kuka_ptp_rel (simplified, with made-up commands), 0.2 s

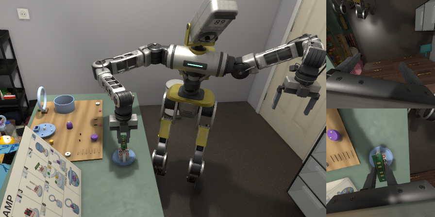R joints 79 45 -79 90 -98 93 20, 491 -232 107, 0 0 -100, -41 91 0, 25. L joints -3 123 16 100 124 -95 17, 357 401 333, 0 0 -100, 0 100 0, 110. Torso joints 348. Base. Camera 1208 40 798, -82 -13 -56, -22 97 9

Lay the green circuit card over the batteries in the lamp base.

R: PTP_REL {A1 -0.34, A2 -0.36, A3 -0.26, A4 -0.37, A5 -0.30, A6 -0.31, A7 -0.33}
R: GRIP(0.0)
